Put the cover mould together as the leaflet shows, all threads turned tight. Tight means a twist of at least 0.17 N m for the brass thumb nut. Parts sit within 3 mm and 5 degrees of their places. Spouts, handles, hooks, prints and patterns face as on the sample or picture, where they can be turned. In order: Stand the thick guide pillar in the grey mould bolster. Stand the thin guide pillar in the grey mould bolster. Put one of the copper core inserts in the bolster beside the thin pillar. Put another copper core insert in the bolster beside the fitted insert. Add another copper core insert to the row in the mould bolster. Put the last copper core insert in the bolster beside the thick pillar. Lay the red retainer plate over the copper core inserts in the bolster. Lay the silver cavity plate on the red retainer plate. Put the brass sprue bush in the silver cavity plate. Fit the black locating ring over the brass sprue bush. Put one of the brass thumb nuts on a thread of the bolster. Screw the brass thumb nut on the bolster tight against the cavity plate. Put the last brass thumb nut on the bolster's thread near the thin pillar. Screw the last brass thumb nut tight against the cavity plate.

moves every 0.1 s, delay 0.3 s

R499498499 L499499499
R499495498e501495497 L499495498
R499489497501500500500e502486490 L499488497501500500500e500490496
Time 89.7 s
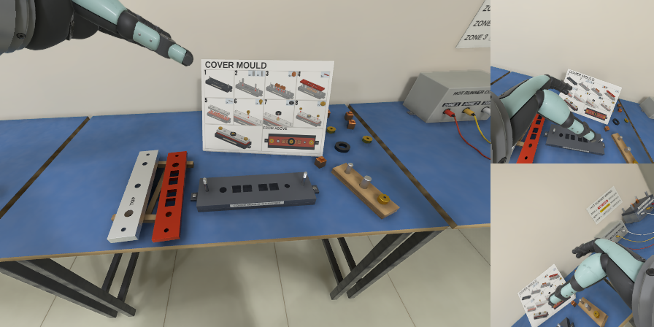C545 R605527286422505562562498578081t513490603i518589604m503590605e626591205 L480517307577552538548493412080t513510603i518411604m503411605e388517264 E503528

R499481496e502476485 L499481495e499482493
R499475495e502469485 L499476495e500477492
R499472496e503466486 L499472497e501475492
R499475499e503468489 L499475499e501477493
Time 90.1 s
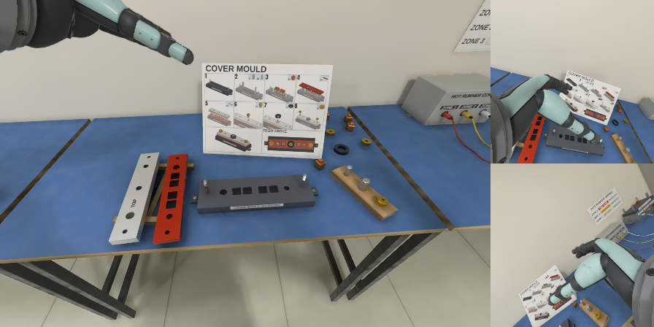C545 R605526287422505563562498578081t513490603i518589604m503590605e627589204 L480516308577552538548493412080t513510603i518411604m503411605e388517264 E503528

R500478501500500500500e502471491 L499478501e500479494
R499479501e501474492 L499480501e500480494
R499480500e501475492 L499481500e500481495
R499480499e501475492 L499480499e500481495
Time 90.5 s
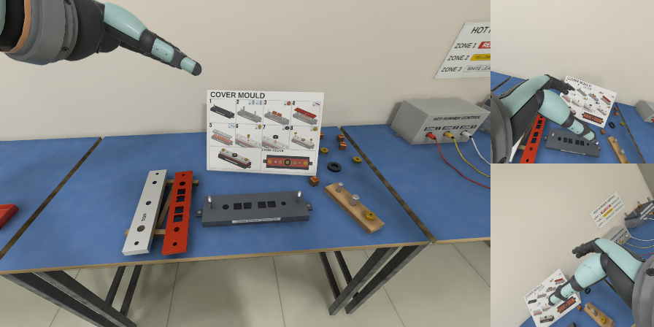C541 R605528294422505562562497578081t513490603i518589604m503590605e629589207 L480518315577552538547494412080t513510603i518411604m503411605e389520269 E503528

R499480499e501474493 L499480499e500481495
R499481500e501474493 L499481500e500481496
R499482501e501474492 L499482501e501482496
R499485501499500500500e501476492 L499486501e500484497
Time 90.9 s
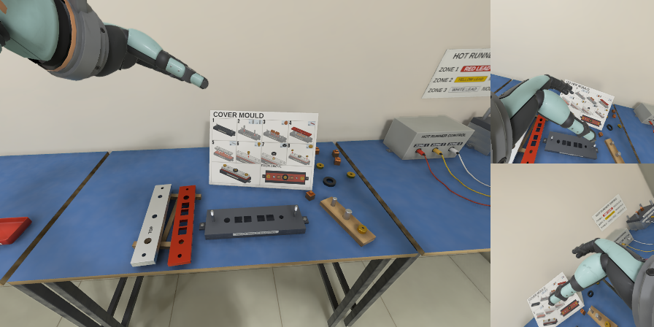C538 R606530301422505562562497578081t513490603i518589604m503590605e629589209 L481520321577552538547494412080t513510603i518411604m503411605e389522272 E503528

R500492501e500482492 L499492501e500489498
L499498501499500500500e500496500
hold
hold
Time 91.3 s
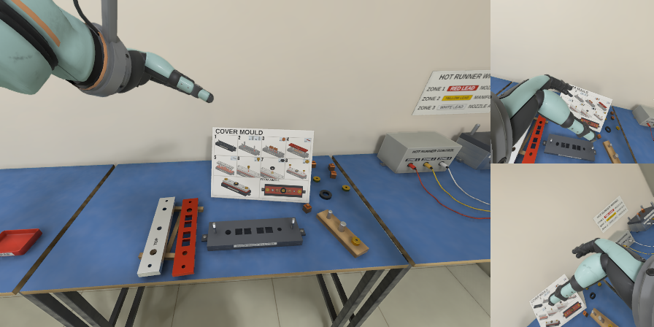C536 R606534307422505562562498578081t513490603i518589604m503590605e630588211 L481524328577552538547494412080t513510603i518411604m503411605e390525276 E503528

hold
hold
B501498503
B506491512
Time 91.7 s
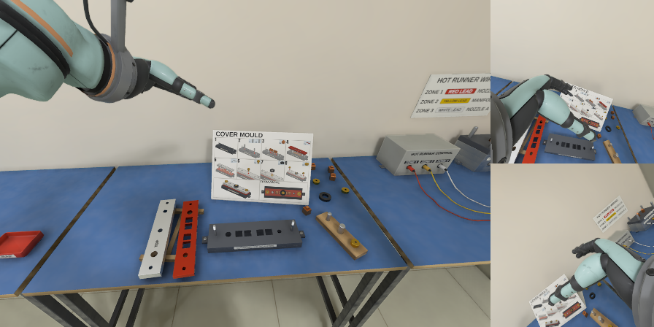C536 R606536308422505562562498578081t513490603i518589604m503590605e630587210 L481526329577552537547493412080t513510603i518411604m503411605e390524276 E503528

B513481525
B519471539
B525463551
R506502503 B531457560
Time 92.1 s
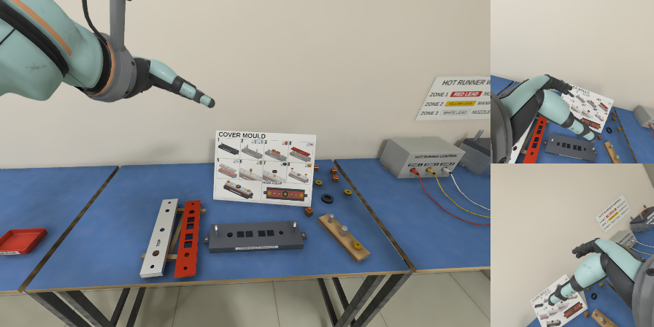C535 R606535308422505562562497578081t513490603i518589604m503590605e632587211 L481525329577552537547493412080t513510603i518411604m503411605e391524277 E503528

B534452566
B536450569
B536450570
B534452567
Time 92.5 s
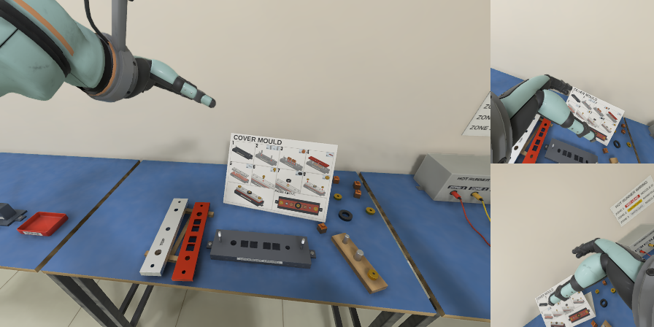C535 R606535308422505562562498578081t513490603i518589604m503590605e627587206 L481525329577552537547493412080t513510603i518411604m503411605e389524278 E503528

B531456561
L496498497 B527462552
B521470541
B514480528
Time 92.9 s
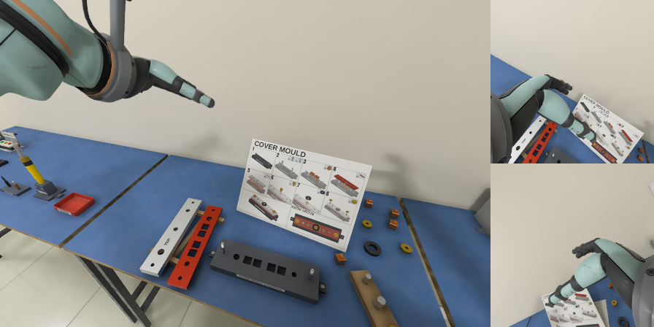C536 R606536308422505562562498578081t513490603i518589604m503590605e626587205 L481525329577552537547493412080t513510603i518411604m503411605e388524277 E503528

B507490515
hold
hold
hold
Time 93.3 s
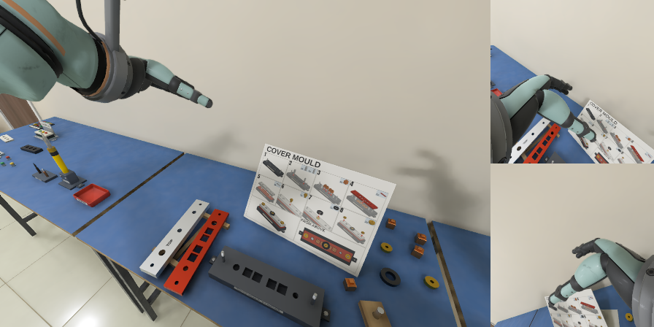C536 R605536307422505562562498578081t513490603i518589604m503590605e628587208 L480526328577552537547493412080t513510603i518411604m503411605e387524274 E503528

hold
hold
hold
hold
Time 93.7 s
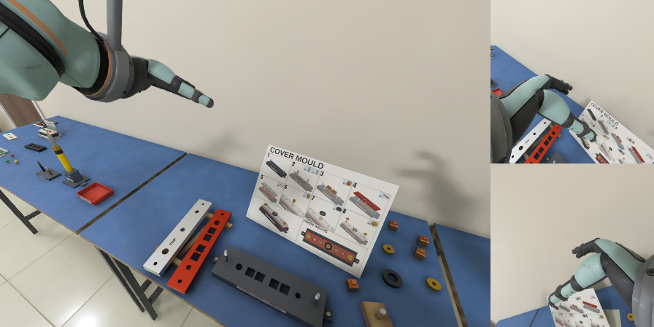C535 R606535307422505562562497578081t513490603i518589604m503590605e631587210 L481525328577552537547493412080t513510603i518411604m503411605e390524276 E503528

hold
hold
hold
E490509
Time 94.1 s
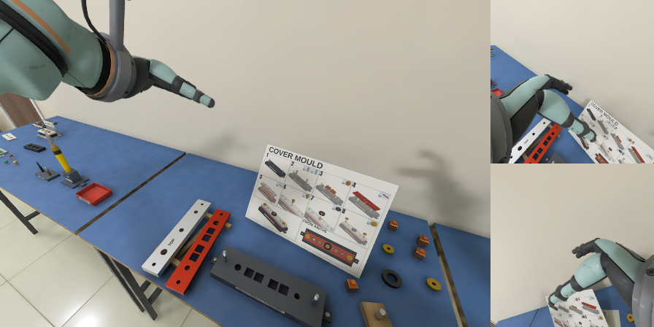C536 R606535307422505562562498578081t513490603i518589604m503590605e630587210 L481525328577552537547493412080t513510603i518411604m503411605e389524276 E503528

E467529
E441551
E428561
E438553
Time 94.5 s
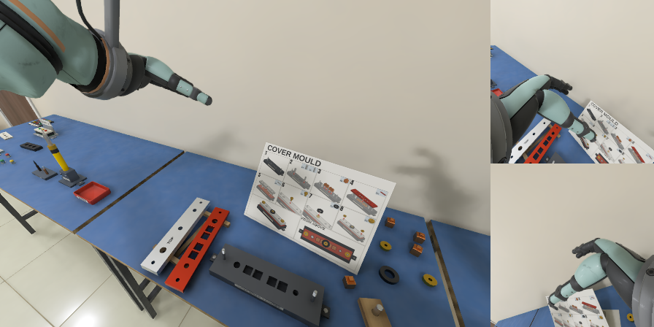C537 R604535310421505561561498580081t513490603i518589604m503590605e630587213 L479525328576552539549493413080t513510603i518411604m503411605e388524274 E502529

hold
hold
hold
hold
